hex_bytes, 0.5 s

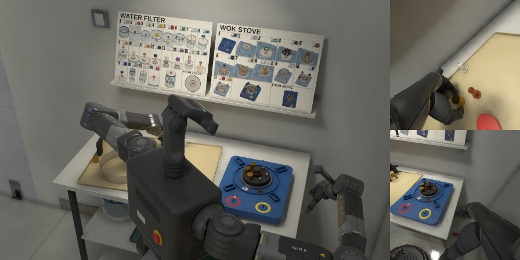R 409 1109 1199, -49 87 9, 36 11 92, 96, tips 15 -12 123, 21 106 124, 4 106 125, -13 107 122, -28 104 102. L -124 1279 1753, 1 100 0, -39 0 -92, 22, tips 15 -21 124, 15 -72 125, 6 -44 74, -10 -40 66, -21 -39 60. Base. Camera 1309, 0 56 83, 100 0 0

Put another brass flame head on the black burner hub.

800800800800800800000800800800800800800800800800800800800800800800800800800800800800FFF80B76C7F980188A8018018007F28007FF7F37FA8017F1800800800
